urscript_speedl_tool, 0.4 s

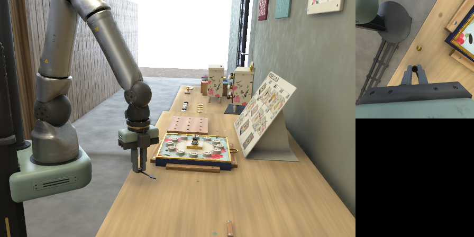R -106 412 891, 1 100 0, 85 -1 53, 14. Base. Camera 453, 1 28 96, 100 -3 0

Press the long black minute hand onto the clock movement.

speedl(in_tool([0.062, 0.201, -0.123, 0.00, -0.01, -0.49]), a=5)
rq_move(255)
set_base([0.000, 0.000, 0.000])
